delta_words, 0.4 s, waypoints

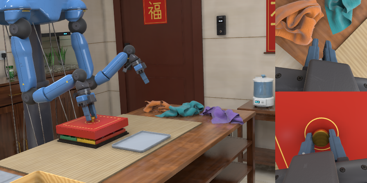R -266 449 1826, 21 97 -14, -57 1 -82, 33. L 36 350 2312, 44 90 1, -2 2 -100, 13. Base. Camera 1386, -1 18 98, 100 6 0

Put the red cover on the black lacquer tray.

R left 4 down 19 near 1 tipright 2 close 33 L right 0 B500500500
